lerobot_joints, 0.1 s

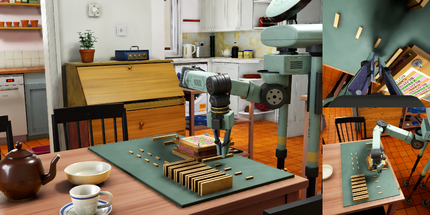R joints 13 102 -85 110 -70 97 -134, 537 289 811, -10 -13 -99, 79 -62 0, 8. Torso joints 545. Base. Camera 946 1600 1199, -14 -98 -16, -99 15 -2
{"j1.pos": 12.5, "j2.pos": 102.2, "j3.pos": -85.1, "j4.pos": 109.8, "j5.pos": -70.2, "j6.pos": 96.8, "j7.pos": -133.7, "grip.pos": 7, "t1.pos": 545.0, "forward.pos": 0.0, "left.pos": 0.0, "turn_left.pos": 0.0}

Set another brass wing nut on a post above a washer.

{"j1.pos": 16.6, "j2.pos": 104.6, "j3.pos": -83.3, "j4.pos": 111.4, "j5.pos": -67.4, "j6.pos": 94.2, "j7.pos": -118.1, "grip.pos": 6, "t1.pos": 544.7, "forward.pos": 0.0, "left.pos": 0.0, "turn_left.pos": 0.0}
